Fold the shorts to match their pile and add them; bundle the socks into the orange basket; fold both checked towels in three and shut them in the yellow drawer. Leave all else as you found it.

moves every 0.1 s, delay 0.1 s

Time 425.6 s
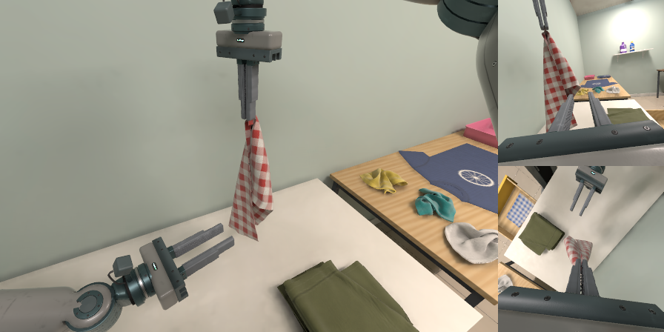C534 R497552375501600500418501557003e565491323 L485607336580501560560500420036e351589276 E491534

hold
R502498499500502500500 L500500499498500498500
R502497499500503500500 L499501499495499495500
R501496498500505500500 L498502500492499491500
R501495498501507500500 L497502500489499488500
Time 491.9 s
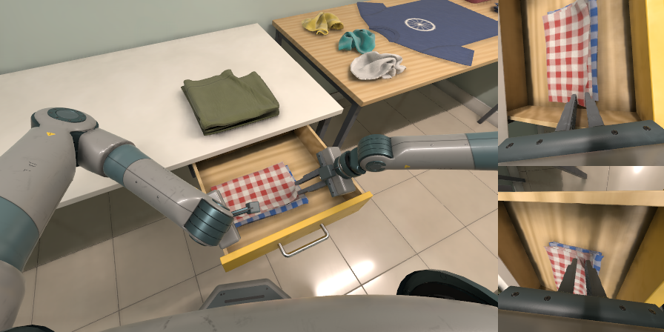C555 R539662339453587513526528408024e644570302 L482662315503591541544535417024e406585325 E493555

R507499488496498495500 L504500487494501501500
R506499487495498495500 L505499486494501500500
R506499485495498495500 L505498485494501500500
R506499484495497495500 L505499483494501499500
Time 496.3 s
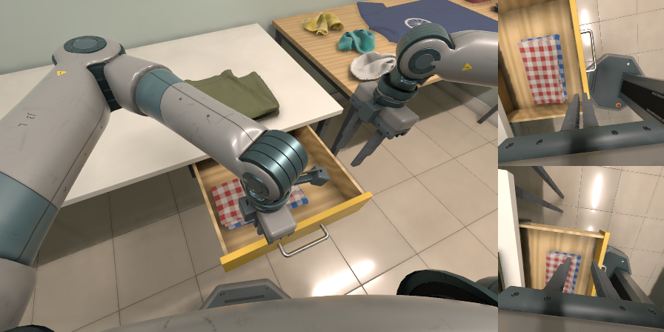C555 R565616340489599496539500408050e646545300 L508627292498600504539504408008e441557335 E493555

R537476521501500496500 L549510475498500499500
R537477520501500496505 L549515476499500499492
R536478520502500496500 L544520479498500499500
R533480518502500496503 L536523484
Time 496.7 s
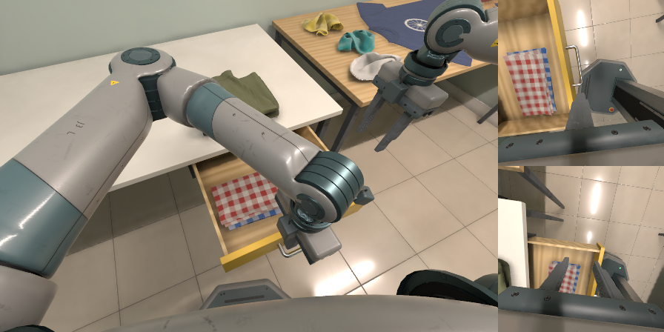C555 R578608348493600497539500408060e649543296 L525632284498600501539502408000e460563332 E493555

R528483515502500496500 L524526490499500498500
R523486513501500497504 L514530495
R520489511501500497500 L507537499
R518490511501500497500 L504542499
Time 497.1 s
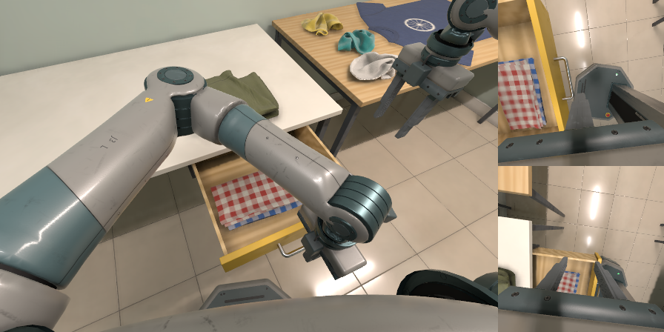C555 R588603354497600499539500408067e649542294 L533642281499600500539500408000e465570330 E493555

R515492508 L503546500
R512493507501500498504 L501545500
R508495504 L500539501
R505497503 L499530501
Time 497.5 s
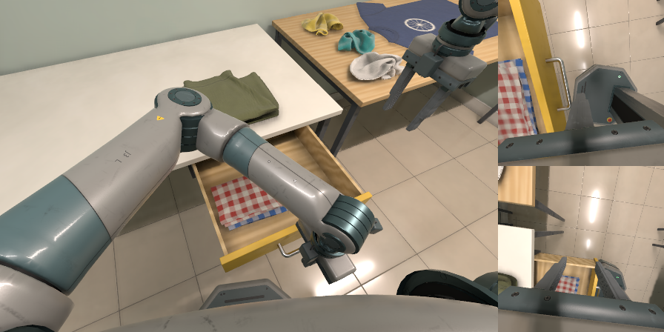C555 R594601357499600499539500408071e650542294 L534657281499600500539500408000e465579327 E493555

R502498501 L499518500
hold
L500501499
hold
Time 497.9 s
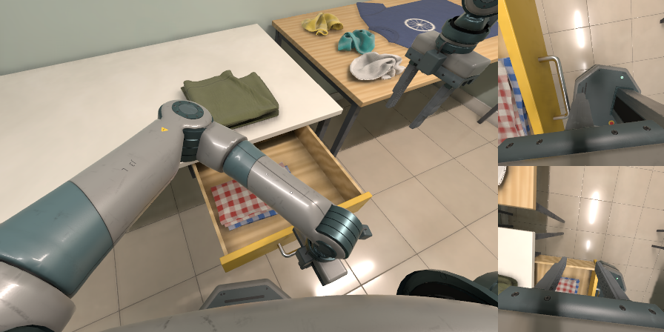C555 R595600358500600500539500408071e650542294 L534664281500600500539500408000e464582327 E493555

hold
hold
hold
R499498498
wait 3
L498499503
R499499499 L496499506
L495499509
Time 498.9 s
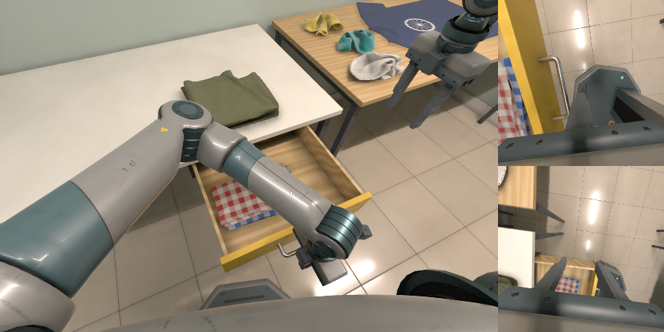C555 R595600357500600500539500408071e650542294 L534664282500600500539500408000e464582327 E493555

L495499510501500500500
L495500511
L494500512
L493500514501500501500
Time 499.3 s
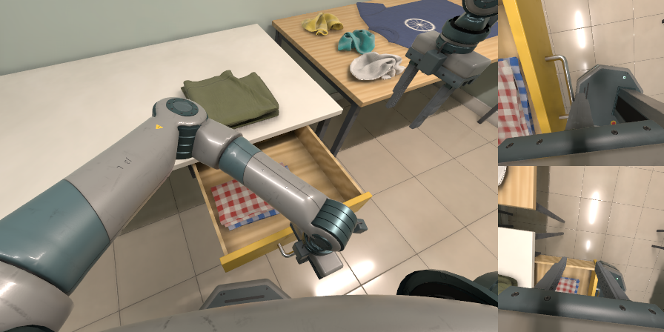C555 R595600358500600500539500408071e650542294 L533664286500600501539501408000e461581328 E493555

L491499518502500501500
L489499523
L488499526503500501500
L487499529
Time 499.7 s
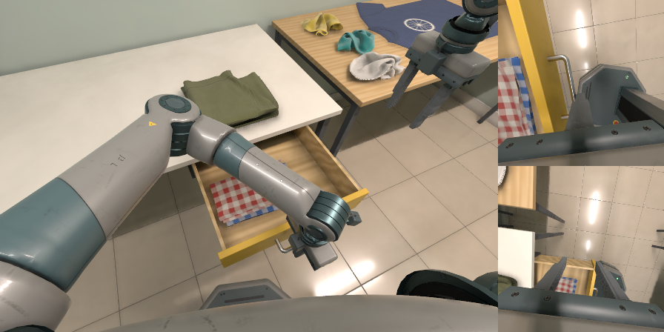C555 R595600358500600500539500408071e650542294 L531664290499600501539501408000e458580329 E493555

L486499531503500501500
L485499534503500501500
L484499535504500501500
L484499536504500502500
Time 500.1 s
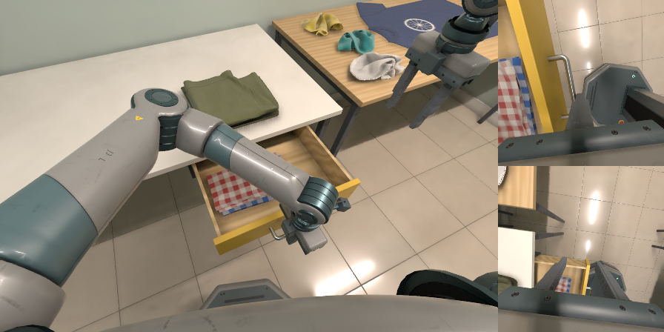C555 R595600358500600500539500408071e650542294 L526664300499600503539503408000e450577331 E493555

L484499537
L483499537503500502500
L484498537504500501500e483487505
Re500497499 L484498537504500501500
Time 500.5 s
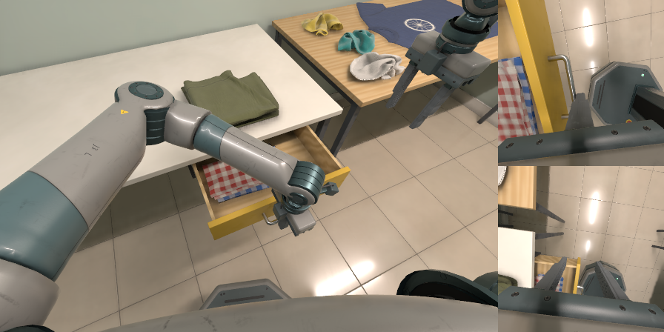C555 R595600358500600500539500408071e650542294 L521664312497600505539506408000e444574332 E493555

L484498537504500501500
L484498537504500501500
R499499499500500499500 L484498538
L484498538504500501500
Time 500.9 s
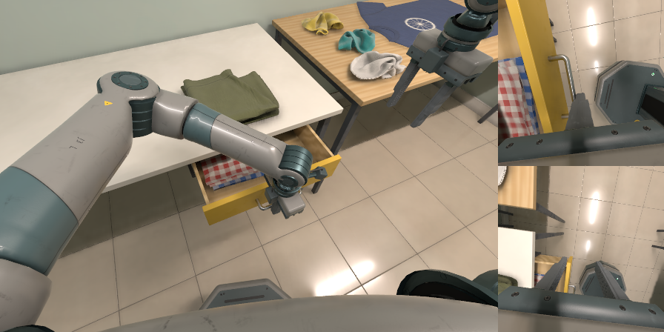C555 R595599358500600500539500408071e650540294 L516663323496600508539509409000e439570333 E493555

L484498538504500501500
L484498537504501502500
L485498537
L485498536504500501500
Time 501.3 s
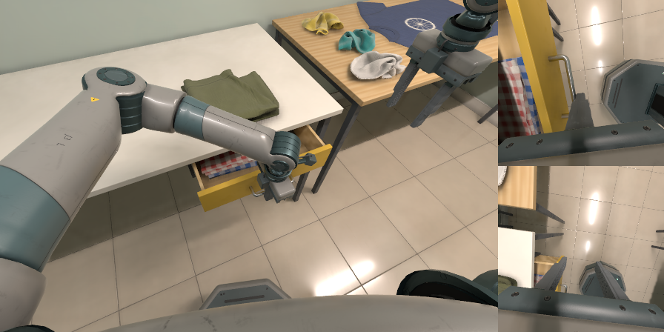C555 R595599358500600500539500408071e650540294 L511663334495599510539511409000e434569334 E493555

L486498535504500501500e493491501
L487498532
L488498530503500501500
L490498526503500501500
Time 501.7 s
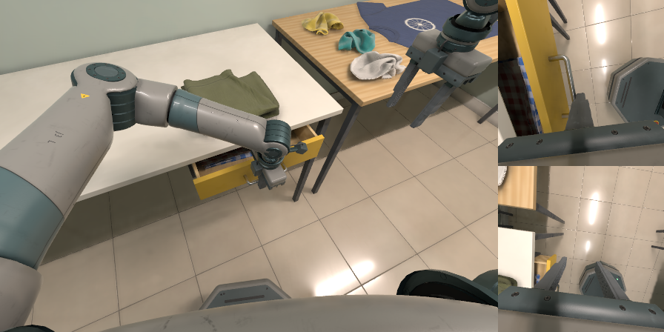C555 R595600358500600500539500408071e650540294 L507663345494599512539514409000e431567334 E493555

L491498523
L493498519503501500500
L494498516
L496498512
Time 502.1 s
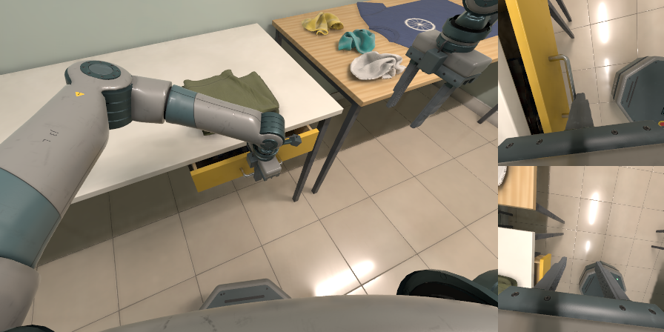C555 R595600358500600500539500408071e650540294 L504663351493599514539515409000e429566334 E493555

hold
hold
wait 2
L499498505
L499498507
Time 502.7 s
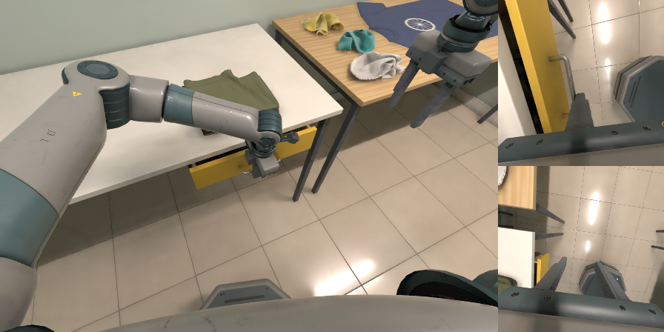C555 R595600358500600500539500408071e650540294 L503663353493599514539516409000e429566334 E493555

L498498508
L498498509
L498498509
L498498509
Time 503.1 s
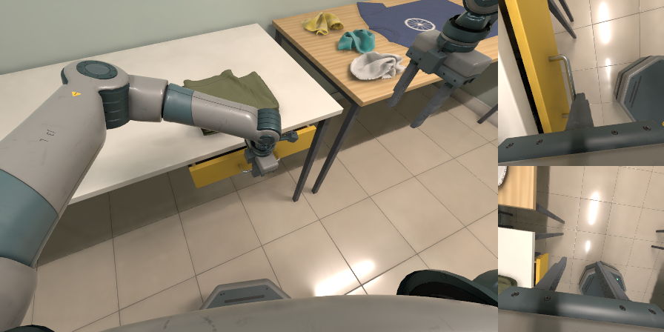C555 R595600358500600500539500408071e650540294 L503663354493599514539516409000e429566334 E493555

L498498509
L498498509
L498498509
L498498509
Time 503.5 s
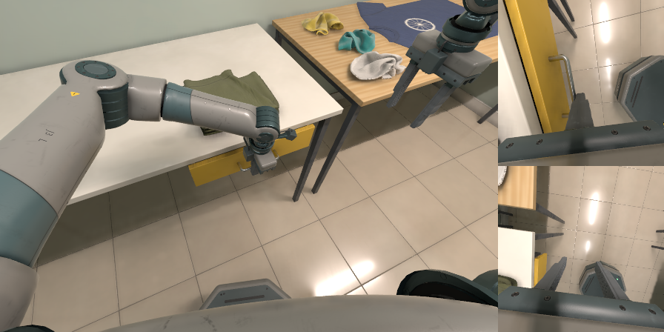C555 R595600358500600500539500408071e650540294 L502663356493599514539516409000e428566334 E493555

L498498509
L498498509
L498498509
L498498508
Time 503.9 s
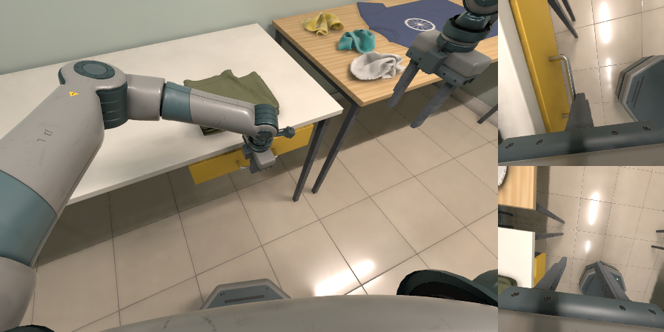C555 R595600358500600500539500408071e650540294 L501663358493599514539516409000e428566334 E493555

L498498508
L498498509
L498498509
L498498509
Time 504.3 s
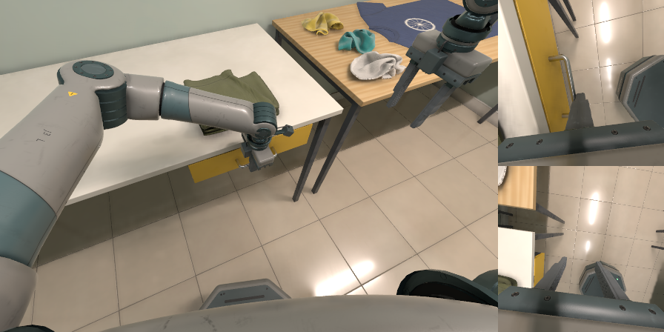C555 R595600358500600500539500408071e650540294 L500663360493599514539516409000e427566334 E493555

L497498510
L497498512
L500499500501500500500
hold
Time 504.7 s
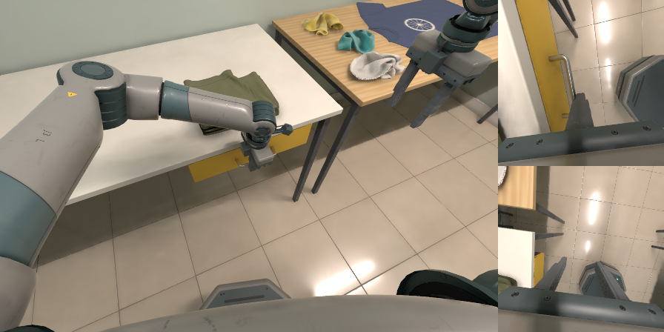C555 R595600358500600500539500408071e650540294 L500664360493599513539514409000e427567334 E493555

hold
hold
L500498501
hold
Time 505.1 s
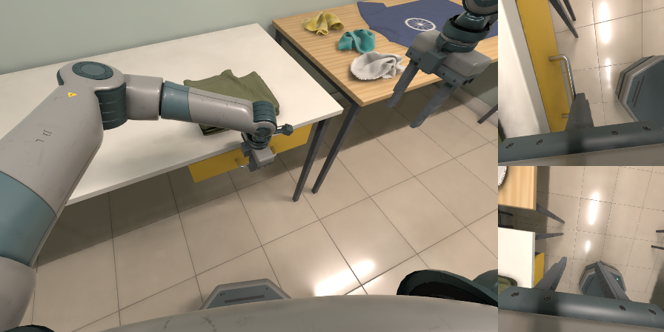C555 R595600357500600500539499408071e650540293 L500663359493599513539515409000e427567333 E493555

L501498500502501500500
L504497494
L508496485501501499510
L510494473500500499508
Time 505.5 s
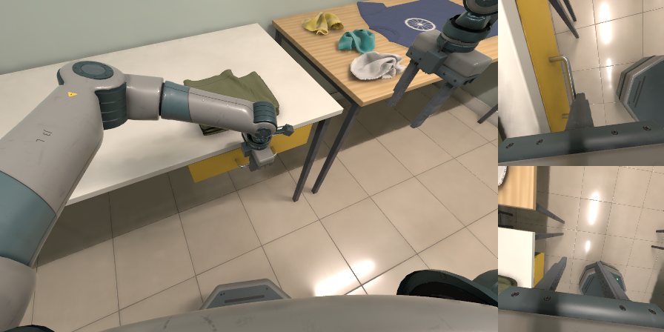C555 R595600357500600500539500408071e650540293 L501663359493599515539516409000e427566333 E493555

L511491466499500498505
L508486463498500498500e501494501
L503481464498501499508
L496473466497500499500
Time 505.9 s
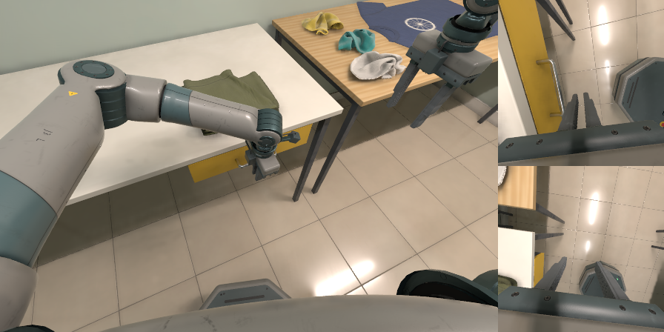C555 R595600357500600500539500408071e650540293 L505660348495599514539515409023e427564334 E493555

L491466468497500499509
L486460471497500499500
L482456472497500499509
L480454474497500499500
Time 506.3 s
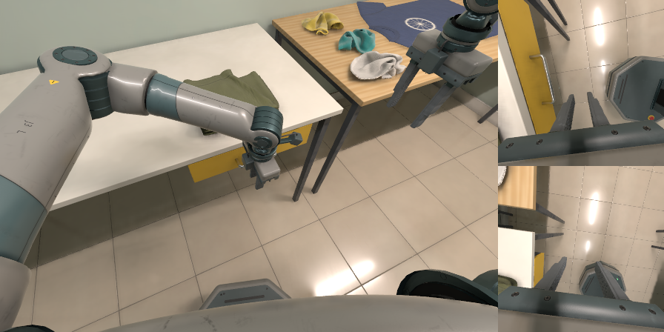C555 R595600357500600500539500408071e650540293 L502650338496599512539512409031e423559334 E493555

Re499500502 L478454475497500499507e475469496
L477457476497500499500
L477459476497500499504
L475462477
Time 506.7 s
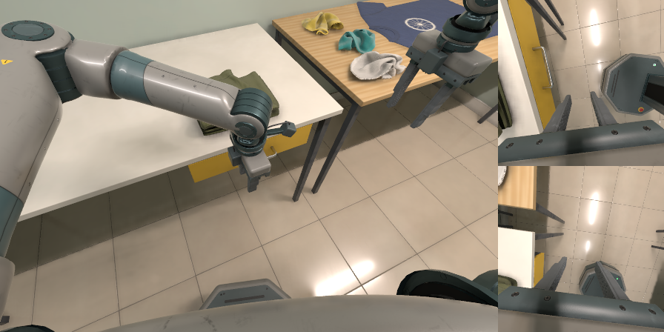C555 R595600357500600500539500408071e650540293 L495633329498600508539508408052e412547332 E493555

L474464477498500500504
L472465478498500500500
L471465478498500500505
L468466478498500500500
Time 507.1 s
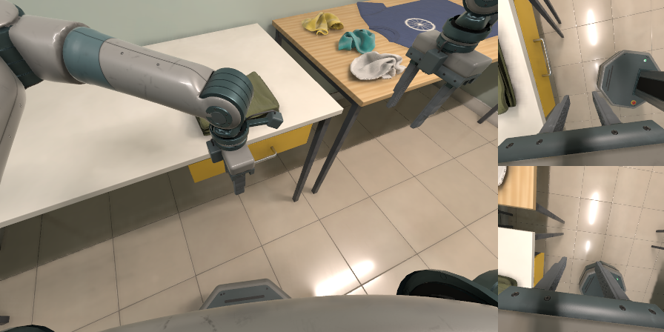C555 R595600357500600500539500408071e650540293 L487622322499600507539507408055e405541329 E493555

L467467479498500500504
L464468480498500500500
L464468481498500500504
L464471483498500500500
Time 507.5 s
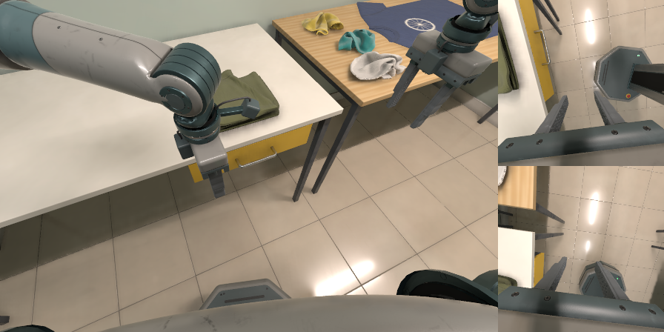C555 R595600357500600500539500408071e650540293 L476611315499600505539505408064e393533324 E493555

L467474484498500500500e465483476
L472480488
L479485491499500500500
L488491495
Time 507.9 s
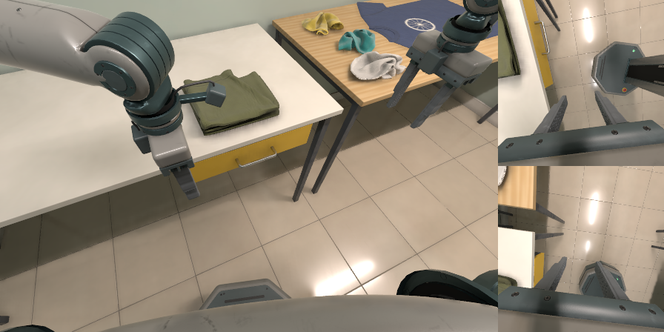C555 R595600358500600500539500408071e650540293 L464600310500600503539503408068e379526314 E493555

hold
hold
hold
hold
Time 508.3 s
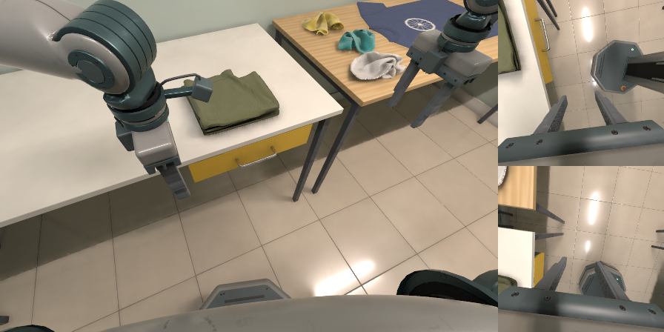C555 R595600358500600500539500408071e650540293 L462599309500600503539502408068e378525313 E493555

E502499
E518492
E547479
E582463
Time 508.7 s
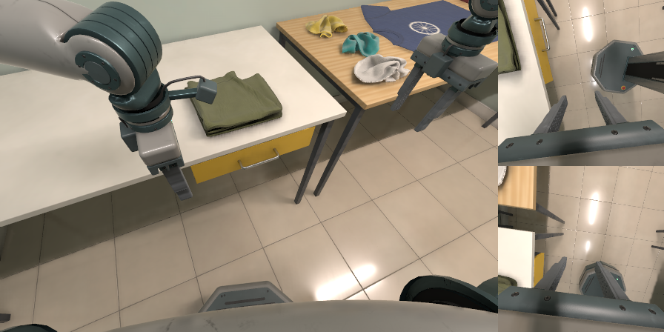C554 R600600354500600500536500407071e652540288 L464599310500600502536502407068e381526317 E495554

E613448
E634439
E642435
E636438
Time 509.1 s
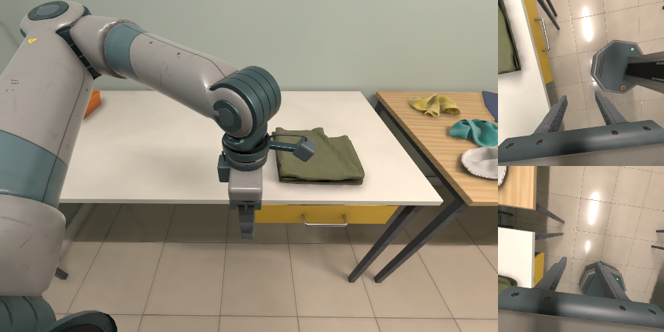C542 R644604293500600500490500400071e661545210 L504604314501600502490502401068e432530358 E522542

L498500499 E617446
E586460
E550477
hold
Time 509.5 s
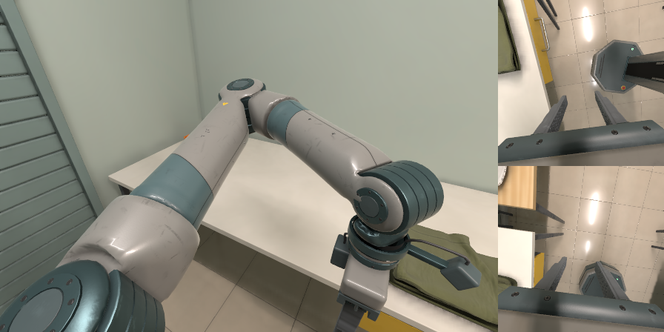C529 R657609213500600500444500417071e632550132 L544609299502600502443502418068e502535372 E550529

hold
L499499500
hold
hold
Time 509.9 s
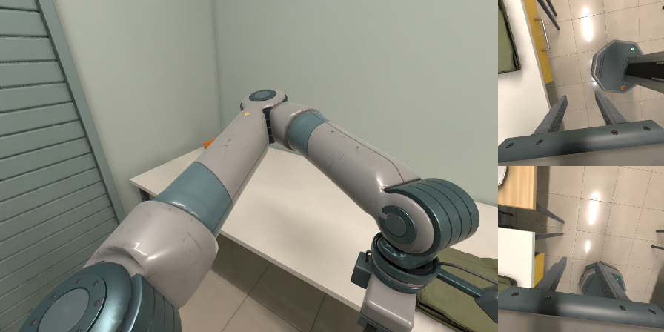C528 R656610209500600500442500419071e630550128 L546609298502600501441502419068e506535372 E552528

hold
hold
hold
hold
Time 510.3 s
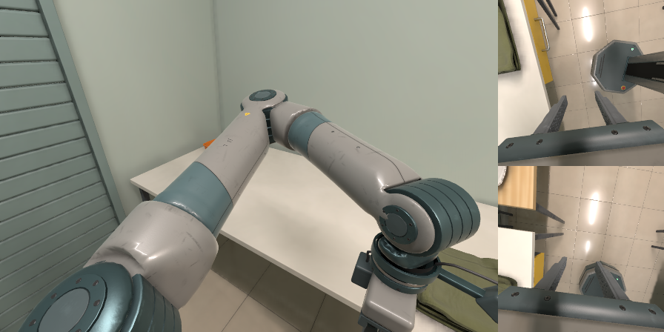C528 R656610209500600500442500419071e630550128 L546609298502600501441502419068e506535372 E552528

hold
hold
hold
hold
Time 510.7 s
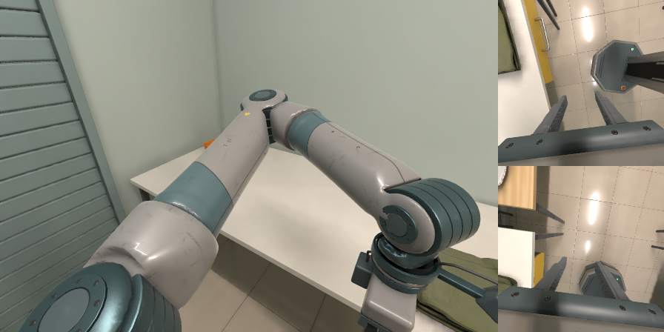C528 R656610209500600500442500419071e630550128 L546609298502600501441502419068e506535372 E552528

done
